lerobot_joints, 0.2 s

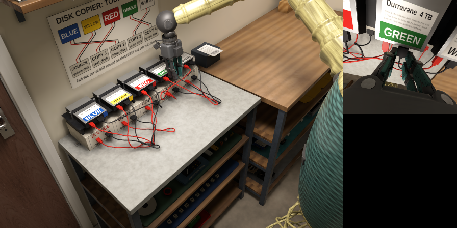R joints 125 55 46 98 -66 -78 56, 728 -399 143, -12 6 -99, -43 -90 -1, 23. Torso joints 580. Camera 310 626 861, 31 -69 -65, -93 -35 -7
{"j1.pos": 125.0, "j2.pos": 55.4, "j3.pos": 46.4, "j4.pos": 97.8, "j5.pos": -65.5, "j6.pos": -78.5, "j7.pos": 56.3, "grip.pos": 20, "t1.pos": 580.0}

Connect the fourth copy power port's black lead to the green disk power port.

{"j1.pos": 124.6, "j2.pos": 54.9, "j3.pos": 46.3, "j4.pos": 96.4, "j5.pos": -65.5, "j6.pos": -78.3, "j7.pos": 55.4, "grip.pos": 0, "t1.pos": 579.9}
